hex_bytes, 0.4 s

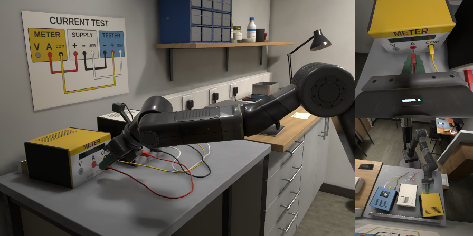R -202 319 788, -66 68 31, 43 0 90, 11. Camera 369, 0 24 97, 100 2 0

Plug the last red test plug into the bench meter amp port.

87A7FF8837FE7F87FFFFF
